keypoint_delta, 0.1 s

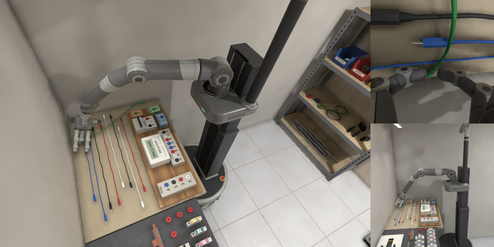R -543 1083 727, -37 87 -33, 44 -15 -88, 16, tips 0 -21 157, 30 124 157, 0 18 160, -30 124 157. Base. Camera 1952, 8 76 64, 99 -11 0

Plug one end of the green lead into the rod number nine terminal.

R501502499503499494496501507t500503501i500500500m500495500r500500500 B500500500
